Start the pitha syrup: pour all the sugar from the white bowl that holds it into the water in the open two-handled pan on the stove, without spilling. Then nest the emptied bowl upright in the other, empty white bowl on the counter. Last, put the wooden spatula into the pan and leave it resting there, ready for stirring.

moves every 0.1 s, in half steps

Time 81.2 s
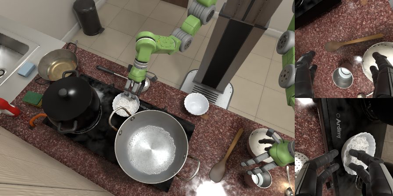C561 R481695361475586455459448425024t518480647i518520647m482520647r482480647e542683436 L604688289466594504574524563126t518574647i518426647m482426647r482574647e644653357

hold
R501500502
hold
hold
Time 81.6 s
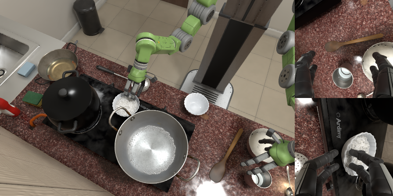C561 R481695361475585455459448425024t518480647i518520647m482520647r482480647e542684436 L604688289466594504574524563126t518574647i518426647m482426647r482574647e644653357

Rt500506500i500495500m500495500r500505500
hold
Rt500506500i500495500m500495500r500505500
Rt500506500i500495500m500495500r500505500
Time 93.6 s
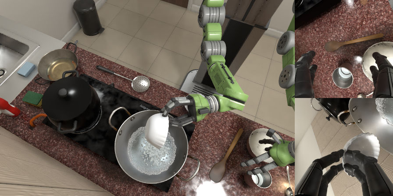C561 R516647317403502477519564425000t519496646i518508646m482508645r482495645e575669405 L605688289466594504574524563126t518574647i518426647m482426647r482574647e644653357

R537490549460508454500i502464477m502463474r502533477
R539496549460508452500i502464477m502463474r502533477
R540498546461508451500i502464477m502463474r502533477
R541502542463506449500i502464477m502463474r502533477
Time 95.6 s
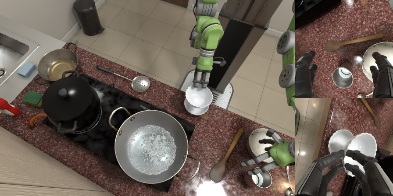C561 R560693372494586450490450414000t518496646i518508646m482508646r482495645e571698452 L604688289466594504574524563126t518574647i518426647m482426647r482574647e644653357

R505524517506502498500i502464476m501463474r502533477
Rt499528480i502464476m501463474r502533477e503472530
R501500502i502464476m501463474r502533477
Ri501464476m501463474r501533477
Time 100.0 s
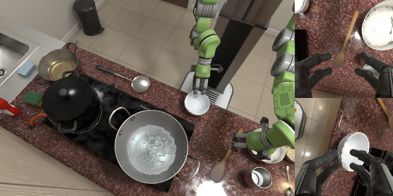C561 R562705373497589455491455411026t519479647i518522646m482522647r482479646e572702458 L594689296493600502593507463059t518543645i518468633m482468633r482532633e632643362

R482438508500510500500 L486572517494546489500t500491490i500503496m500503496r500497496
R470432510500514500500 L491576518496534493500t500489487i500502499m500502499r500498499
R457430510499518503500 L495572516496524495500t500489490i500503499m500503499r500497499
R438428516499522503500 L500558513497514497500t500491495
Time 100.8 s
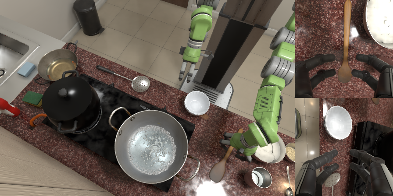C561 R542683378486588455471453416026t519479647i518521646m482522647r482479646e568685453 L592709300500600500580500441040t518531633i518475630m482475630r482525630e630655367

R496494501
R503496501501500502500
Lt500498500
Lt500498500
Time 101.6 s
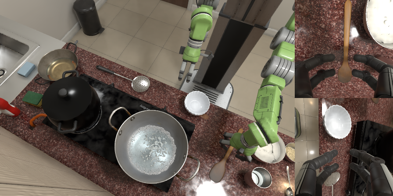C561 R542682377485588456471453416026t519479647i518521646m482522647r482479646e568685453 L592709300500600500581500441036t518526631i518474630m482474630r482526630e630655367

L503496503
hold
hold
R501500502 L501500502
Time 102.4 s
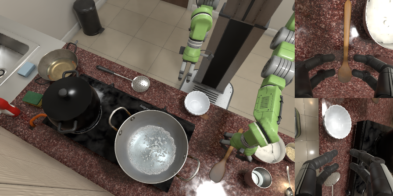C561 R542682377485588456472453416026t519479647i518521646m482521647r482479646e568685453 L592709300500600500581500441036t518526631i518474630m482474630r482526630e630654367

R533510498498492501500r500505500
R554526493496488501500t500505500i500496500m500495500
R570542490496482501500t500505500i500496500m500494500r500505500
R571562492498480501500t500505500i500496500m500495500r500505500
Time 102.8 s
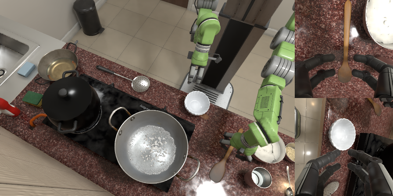C561 R555690375489587452481451415014t519486647i518516646m482515647r482485647e571691455 L592709300500600500581500441036t518526631i518474630m482474630r482526630e630655367

R561574493498482501500t500505500i500496500m500494500r500505500
R541572495497488499500t500505500i500495500m500494500r500505500
R523564499497494499500t500505500i500495500m500494500r500505500
R511548503t500505500i500495500m500494500r500505500
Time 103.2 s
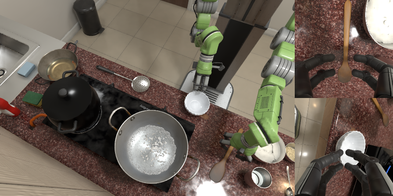C561 R563705374493587450488450414002t519493647i518511646m482508647r482491647e573700462 L592709300500600500581500441036t518526631i518474630m482474630r482526630e630654367

R505530503500498500500t500504500i500495500m500495500r500505500
R501520504i500495500r500504500
R501516502i500495500
R501512502t500508496i500489495m500487494r500512494
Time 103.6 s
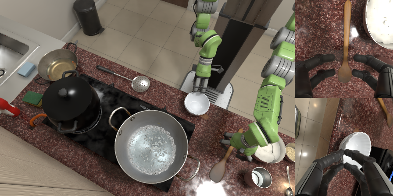C561 R563709374493587450488450414000t519494647i518508647m482506648r482493647e573701466 L592709300500600500581500441036t518526631i518474630m482474630r482526630e630655367

Rt500505498i500495497m500493497r500506497
R501502502t500507497i500492496m500490495r500509496
R501500502t500508496i500489495m500488494r500512495
Rt500509496i500488494m500486493r500513494
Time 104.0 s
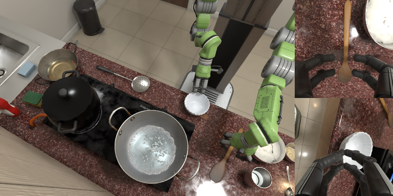C561 R563710374493587451488450414000t519496646i518507647m482505647r482494647e573701467 L592709300500600500581500441036t518526631i518474630m482474630r482526630e630654367

Rt500509496i500486494m500485493r500515493
Rt500510495i500485493m500484492r500516492
Rt500511494i500484492m500483491r500517491
Rt500508496i500489495m500487494r500512494
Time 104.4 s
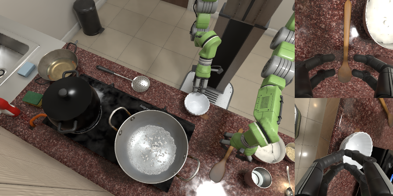C561 R563710374493587451488450414000t519497646i518507646m482505647r482494647e573701467 L592709300500600500581500441036t518526631i518474630m482474630r482526630e630654367

Rt500502499i500496498m500495497r500505498
L501500504t500498500i500502500m500502500r500498500
R501492502i500496498 L501510502t500497499i500504499m500504499r500496499
R501484504m500495497r500505497 L502522499t500499500i500501500m500501500r500499500
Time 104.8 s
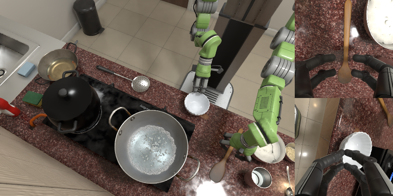C561 R563709374493587450488450414000t519496646i518508647m482506647r482494647e573701467 L592711300500600500581500441032t518524630i518477630m482477630r482523630e630655367

R497470505500502500500 L504542499t500498499i500504499m500504499r500496499
R492452507500504500500t500502498i500496498r500504498 L506560498t500494498i500510496m500510496r500490496
R477436507502510499500t500496499i500501499m500501499r500498499 L505564496498502501500t500500501i500501500m500501500r500499500
R459426511504516499500t500485501i500512501m500514501r500486501 L503556497i500497502m500497502r500503502
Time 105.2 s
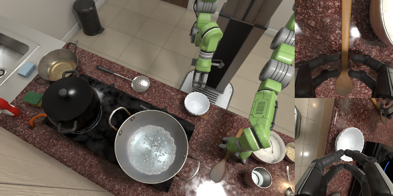C561 R559697376491587452483451415000t519493646i518509646m482507646r482492646e573699461 L593723299500600500580500440025t518522630i518481629m482481629r482519629e630660367

R437432514504520499500t500478501i500520501m500522501r500478501 L504542499
R423444516504520499500t500481501i500519501m500521501r500480501 L503530501t500501500
R436460516502516499500r500488500 L501518504
R456476512503510501500t500496499m500505499 L501508504i500499500m500499500r500501500
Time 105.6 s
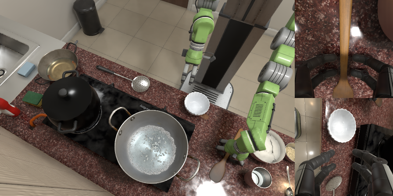C561 R545687379486588455472453416041t519472647i518528647m482529647r482472647e569691455 L593729299500600500580500440030t518524631i518478631m482477631r482523631e630663367

R477488507501506502500i500501499 L501504504
Rr500500499
R500500500r500501500 Lr500501500
Rt500501500m500499500e505478517 Li500498500m500498500
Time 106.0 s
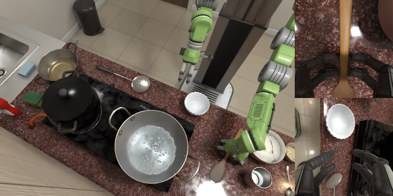C561 R543686379485588455471453417041t519471646i518528646m482529646r482471647e569689454 L593729299500600499580500440030t518524630i518477630m482477630r482523630e630663367

L501504504i500498501
hold
hold
Lt500496501i500502501m500502501r500498501
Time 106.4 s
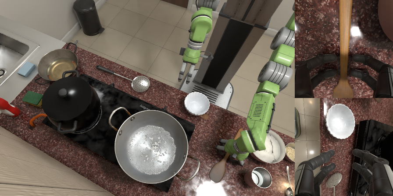C561 R543686379484588455471453417041t519472646i518528646m482528646r482472647e569689454 L593729299500600499580500440030t518524630i518477630m482476630r482523630e630663367

Lt500495501i500504501m500504501r500496501
hold
Lt500497500i500505500m500505500r500495500
Lt500498500i500505500m500505500r500495500
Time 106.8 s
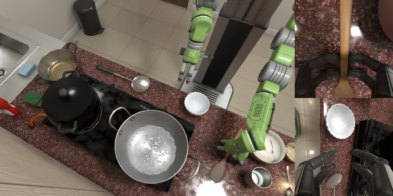C561 R543686379484588455471453417041t519472646i518528646m482528646r482472647e569689454 L593729299500600499580500440021t518519630i518482630m482481630r482518631e630663367

Lt500498500i500505500m500505500r500495500
Lt500497500i500504500m500505500r500495500
Lt500497500i500500501m500505500r500499500
Lt500501500m500501500
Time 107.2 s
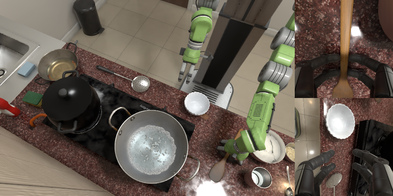C561 R543686379484588455471453417041t519472646i518528646m482528646r482472647e569689454 L593729299500600499580500440016t518516631i518484630m482485631r482516631e630663367

Lt500499499i500505498m500505498r500495498
Lt500496497i500510495m500509495r500490495
Lt500493496i500512493m500512493r500487493
Li500510495m500511494
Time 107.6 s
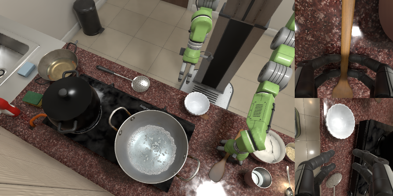C561 R543686379484588455471453417041t519472646i518528646m482528646r482472647e569689454 L593730298500600499580500440013t518516629i518487629m482486629r482515629e630663367

L501496504
L501486504
L501466502
L501450502
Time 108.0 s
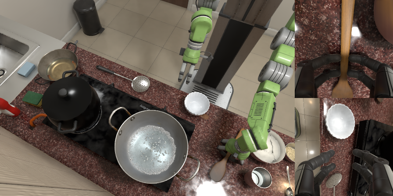C561 R543686379484588455471453417041t519472646i518528646m482528646r482472647e569689454 L593725299500600499580500440013t518516629i518487629m482486629r482515629e630662367

L501448504
L501456504
L501476502
hold
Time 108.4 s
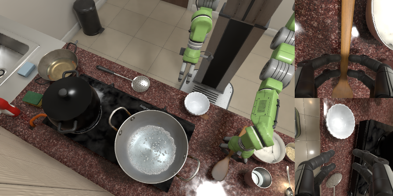C561 R543686379484588455471453417041t519472646i518528646m482528646r482472647e569689454 L593718299500600499580500440013t518516629i518487629m482486629r482515629e630659367

hold
hold
hold
L503494501
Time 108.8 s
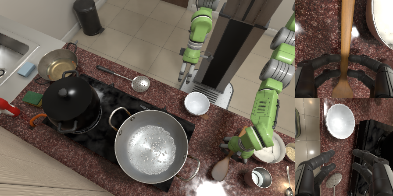C561 R543686379484588455471453417041t519472646i518528646m482528646r482472647e569689454 L593718299500600500580500440013t518516629i518487629m482486629r482515629e630659367

L501478502499506498500
L499456503498514494500
L492424502494524489500
L488396502491536486500
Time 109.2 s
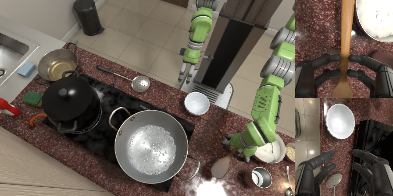C561 R543686379484588455471453417041t519472646i518528646m482528646r482472647e569689454 L592706298505600496571494430013t518516629i518487629m482486629r482515629e629654367

L480380502488546483500
L473376502486550481500
L465374501484552482500
L458378499482554483500
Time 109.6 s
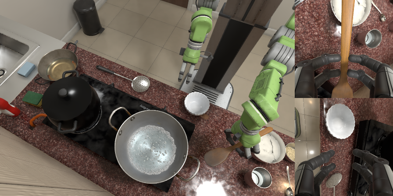C561 R543686379484588455471453417041t519472646i518528646m482528646r482472647e569689454 L586679298514597481538477410013t518516629i518487629m482486629r482515629e622639369

L449382497480554483500e459448511
L440388496480554483500e457456510
L431396495479554486500e457452511
L422402493477554488500
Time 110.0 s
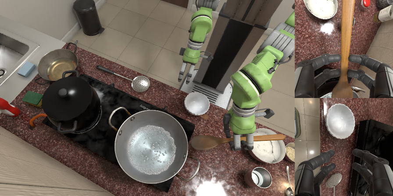C561 R542686379484588455471453417041t519472646i518528646m482528646r482472647e569689454 L571655295513591461496461408013t518516629i518487629m482486629r482515629e614628372

L413412492474554491500
L407422492472556492500
L398438490473558494500
L391454486474558498500
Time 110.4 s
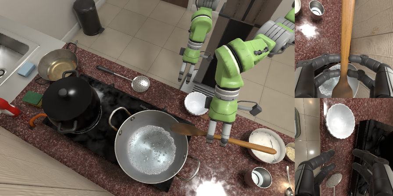C561 R542686379484588455471453417041t519472646i518528646m482528646r482472647e569689454 L549640292498581442457447427013t518516629i518487629m482486629r482515629e605620375

L386478486473558500500
L386500486471558503500
L390528485472560505500
L399552486473560507500
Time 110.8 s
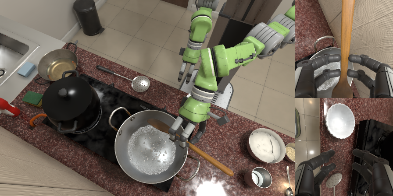C561 R542686379485588455471453417041t519472646i518528646m482528646r482472647e569689454 L524641289470569434432436464013t518516629i518487629m482486629r482515629e600623375

L414578487476554510500
L429596489480546510500
L447610492486532509500
L462618493492518507500
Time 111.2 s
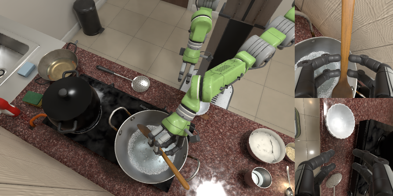C561 R542686379485588455471453417041t519472646i518528646m482528646r482472647e569689454 L508662286449559438429430493013t518516629i518487629m482486629r482515629e600636374

L476614497
L487600500499502503500
L496574501501502502500
L503550503
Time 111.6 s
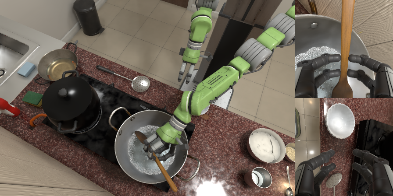C561 R542686379485588455471453417041t519472646i518528646m482528646r482472647e569689454 L504681286446558438429430496013t518516629i518487629m482486629r482515629e598638373

L507526502
L507514502
hold
R503498501
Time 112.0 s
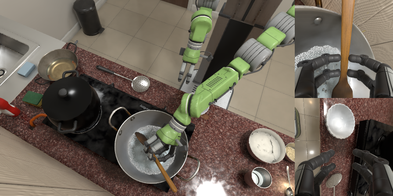C561 R542686379485588455471453417041t519472646i518528646m482528646r482472647e569689454 L504683286446558439429429495013t518516629i518487629m482486629r482515629e598638373

hold
hold
hold
hold
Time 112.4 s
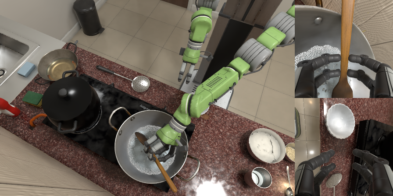C561 R542686379485588455471453417041t519472646i518528646m482528646r482472647e569689454 L504684286446558439429429495013t518516629i518487629m482486629r482515629e598638373

hold
hold
hold
hold
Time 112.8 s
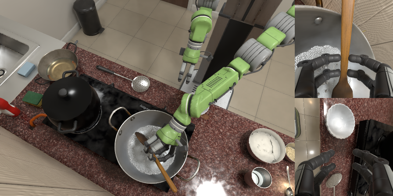C561 R542686379485588455471453417041t519472646i518528646m482528646r482472647e569689454 L504684286446558439429429495013t518516629i518487629m482486629r482515629e598638373

Lt500496498i500506497m500506497r500493497
Lt500499500i500501500m500501500r500499500
Lt500501500i500499500m500499500r500501500
Lt500502500i500499500m500499500r500501500
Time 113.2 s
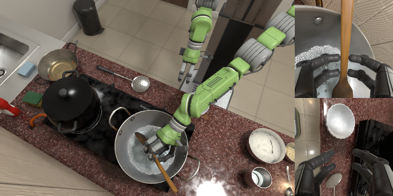C561 R542686379485588455471453417041t519472646i518528646m482528646r482472647e569689454 L504684286446558439429429495016t518517630i518485630m482484630r482516630e598638373

Lt500502499i500499499m500498499r500502499
Lt500503499i500498499r500502499
Lt500507500i500492500m500492500r500507500
Lt500506501i500491501m500492501r500507501
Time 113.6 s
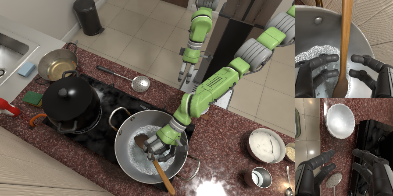C561 R542686379485588455471453417041t519472646i518528646m482528646r482472647e569689454 L504684286446558439429429495026t518523629i518481629m482480629r482520630e598638373

Lr500506501
hold
hold
hold
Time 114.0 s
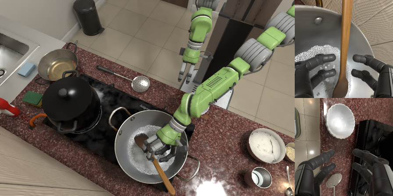C561 R542686379485588455471453417041t519472646i518528646m482528646r482472647e569689454 L504684286446558439429429495033t518525630i518476630m482476630r482524630e598638373

L506496505t500503500i500496500m500496500r500503500
L509492508t500504500i500495500m500495500r500504500
L512484511r500504500
L517470515
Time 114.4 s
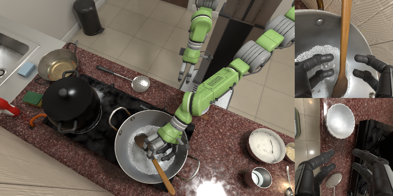C561 R542686379485588455471453417041t519472646i518528646m482528646r482472647e569689454 L506681287446558439429429495041t518529630i518471630m482471630r482528630e599642374

L521454521
L524436524
Re499502496 L527422525e515500514
L529412526
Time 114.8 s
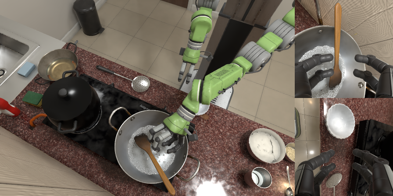C561 R542686379485588455471453417041t519472646i518528646m482528646r482472647e569689454 L511667292446558439429429495042t518529630i518471630m482471630r482529630e603647378

L535408531
L543414537
L551420541
L553432542
